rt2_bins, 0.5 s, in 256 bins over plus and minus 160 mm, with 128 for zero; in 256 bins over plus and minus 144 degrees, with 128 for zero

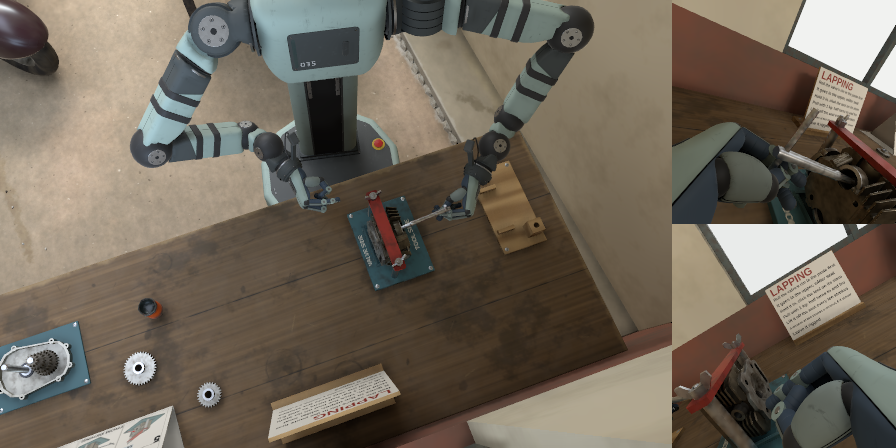R 378 -15 101, 28 94 -17, 96 -29 -1, 0, tips 17 37 67, 15 40 104, 5 37 62, -8 34 55. L 445 206 105, 18 -94 -30, -98 -19 2, 0, tips 12 -52 97, 18 -35 102, 4 -24 94, -9 -37 46. Base. Camera 834 -45 1335, -31 2 -95, 13 99 -2

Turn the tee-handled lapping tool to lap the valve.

0 128 128 128 128 128 128 255 128 128 128 128 128 128 128 128 128 128 128 128 125 126 134 126 141 131 255 128 128 128 128 128 128 128 128 128 128 128 128 128 128 128
